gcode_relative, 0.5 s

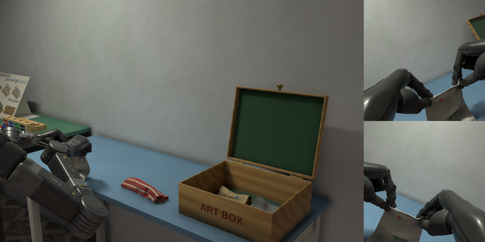R 482 -39 119, 54 44 -72, 78 7 63, 0, tips 14 40 125, 24 50 126, 2 50 126, -10 43 56, -22 42 51. L 482 55 118, 55 -43 -72, -77 7 -63, 0, tips 16 -39 126, 26 -48 125, 9 -51 127, -10 -43 56, -22 -42 51. Base. Camera -374 -1277 615, 74 62 -25, 64 -77 -1

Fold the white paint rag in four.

T1 G91 G1 X20.2 Y-0.3 Z33.9 A0.1 B10.6 C0.0 S0.0
T2 G91 G1 X19.8 Y-0.4 Z35.0 A0.0 B10.8 C0.0 S0.0
